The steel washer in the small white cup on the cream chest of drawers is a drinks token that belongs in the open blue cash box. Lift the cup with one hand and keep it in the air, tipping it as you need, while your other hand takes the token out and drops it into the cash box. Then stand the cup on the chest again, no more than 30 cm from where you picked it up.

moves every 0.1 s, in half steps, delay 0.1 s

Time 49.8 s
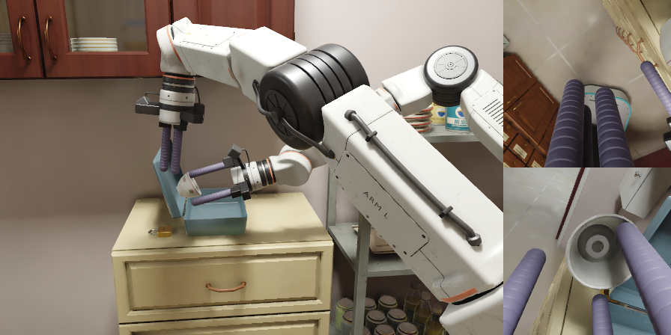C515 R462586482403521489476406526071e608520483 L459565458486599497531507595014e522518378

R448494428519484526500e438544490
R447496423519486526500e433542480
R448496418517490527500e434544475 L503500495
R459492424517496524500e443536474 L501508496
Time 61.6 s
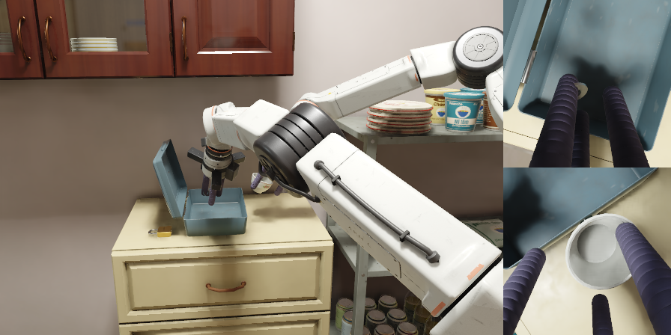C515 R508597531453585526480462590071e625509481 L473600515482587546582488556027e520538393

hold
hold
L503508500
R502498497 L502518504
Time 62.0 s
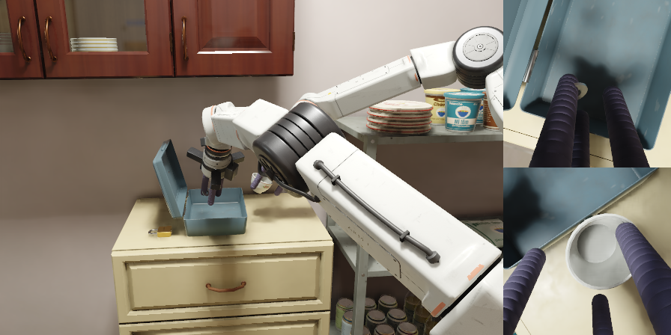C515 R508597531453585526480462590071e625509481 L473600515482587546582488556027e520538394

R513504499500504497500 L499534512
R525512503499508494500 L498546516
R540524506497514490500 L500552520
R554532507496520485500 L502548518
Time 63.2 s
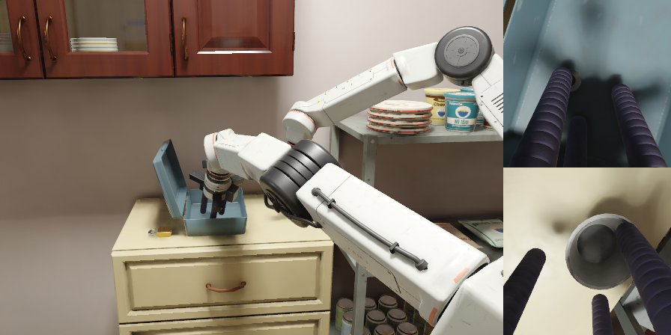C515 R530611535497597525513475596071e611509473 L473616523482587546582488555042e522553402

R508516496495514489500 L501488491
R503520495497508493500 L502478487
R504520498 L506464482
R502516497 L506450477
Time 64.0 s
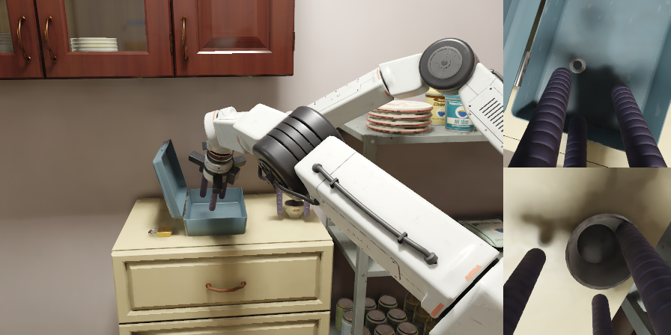C515 R531617535504597523519477595071e606513473 L474599514482587546582488556042e519535391

L506446436
L509450433
L508456437
L507464446
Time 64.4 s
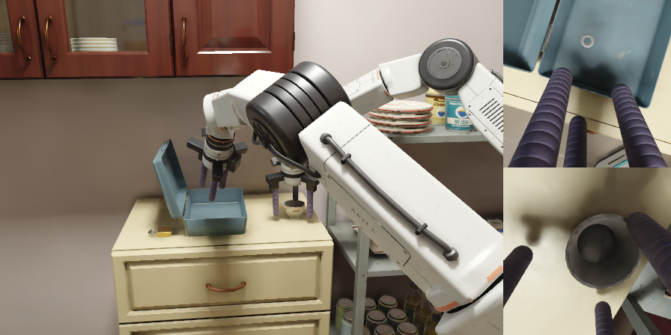C515 R531617535505597523519477595093e606513474 L476588500482587546582488556042e518521377

R501492496 L505474462
R500484493 L503484475
R500472490 L502492487
R499464484
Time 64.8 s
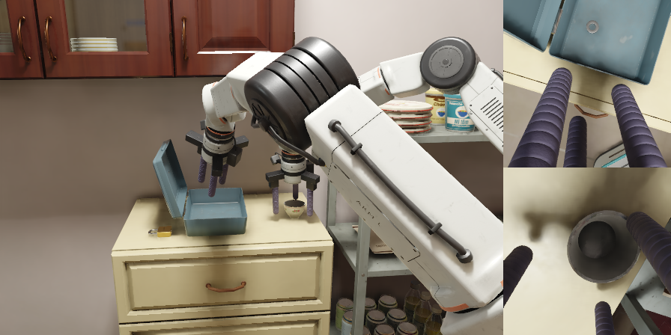C515 R531614534504597523519477595093e607512472 L476585495482587546582488555042e518516372

R496460470
R494466457 L502498497
R490476439
R488488427
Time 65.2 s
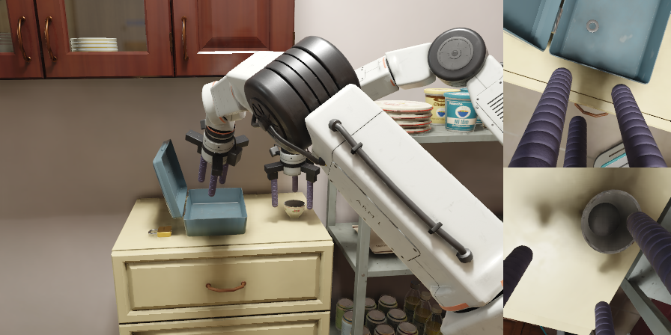C515 R529607525504597523519477595093e608507467 L476585495482587546582488555042e518517372

R488494430
R490496439e485492470
R493498455
R496498470
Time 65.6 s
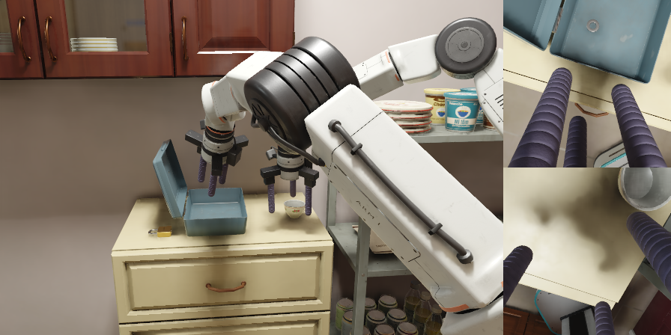C515 R527607512505597523519476595093e607504460 L476585495482587546582488555042e518517372

R499498484
hold
hold
hold
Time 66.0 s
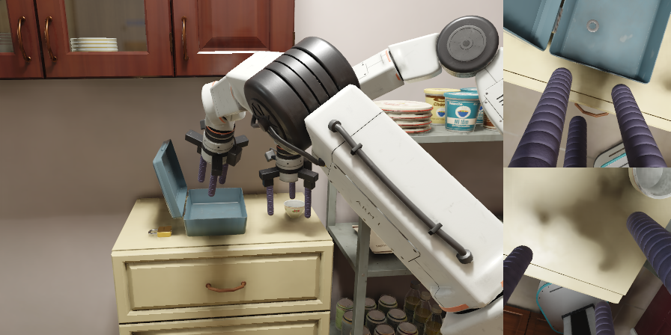C515 R526607510505597523519477595093e607504459 L476585495482587546582488555042e518517372

hold
hold
hold
hold
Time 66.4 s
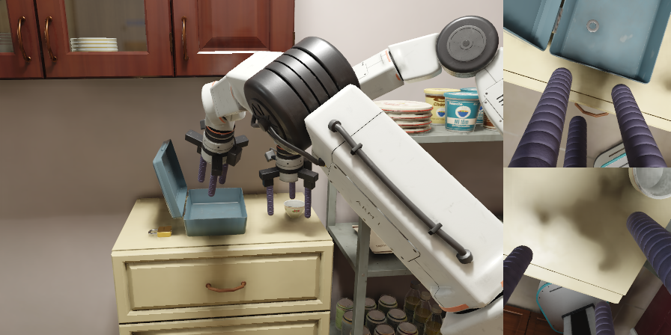C515 R526607510505597523519477595093e607504459 L476585495482587546582488555042e518517372

hold
hold
hold
hold
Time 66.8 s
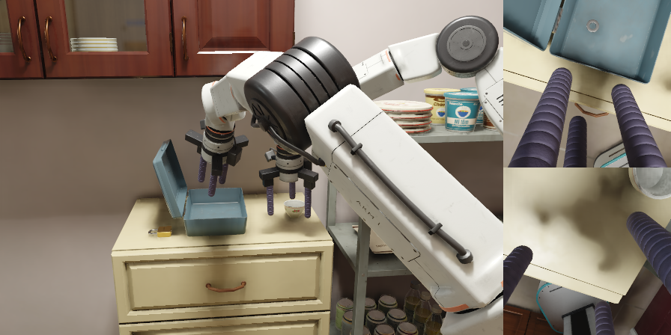C515 R526607510505597523519477595093e607504459 L476585495482587546582488555042e518517372

done
